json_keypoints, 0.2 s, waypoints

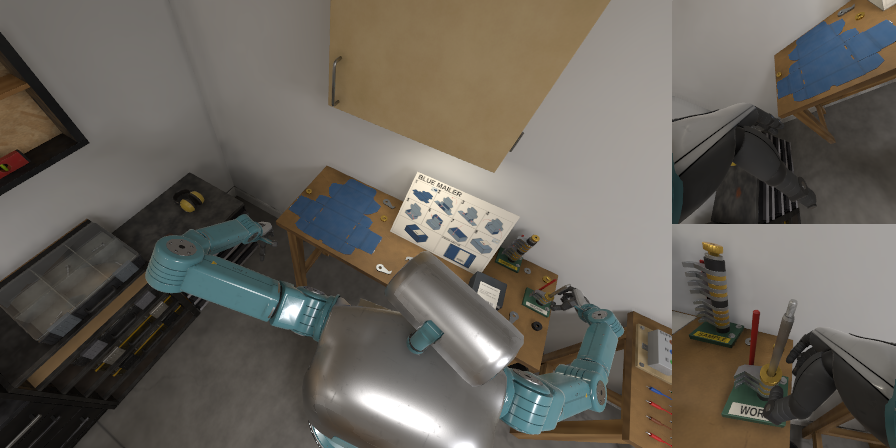R 561 -545 78, 18 40 -90, 91 -41 0, 27, tips 17 18 107, 16 76 107, 6 44 74. L 285 526 192, -17 -4 -98, -95 -26 17, 96, tips 15 12 123, 21 -106 124, 4 -106 125. Base. Camera -151 118 1149, 54 18 -82, 37 -93 4
{"right": {"points": [539.6, -592.1, 185.6, 539.9, -534.9, 77.6, 582.6, -554.1, 77.7], "thumb": [16.6, 17.8, 106.9], "index": [16.4, 75.5, 107.5], "middle": [6.5, 43.6, 73.7]}, "left": {"points": [305.4, 530.7, 309.8, 230.2, 510.6, 201.6, 340.4, 540.6, 181.6], "thumb": [15.2, 12.0, 123.1], "index": [21.2, -105.7, 124.2], "middle": [4.1, -106.2, 125.3]}, "base": [0.0, 0.0, 0.000]}

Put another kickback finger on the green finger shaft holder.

{"right": {"points": [523.9, -596.3, 191.6, 529.1, -539.3, 83.6, 570.0, -562.2, 83.7], "thumb": [16.6, 17.7, 106.9], "index": [16.4, 75.6, 107.4], "middle": [6.5, 43.7, 73.6]}, "left": {"points": [305.3, 530.6, 309.9, 230.1, 510.5, 201.7, 340.3, 540.6, 181.7]}, "base": [0.0, 0.1, 0.000]}
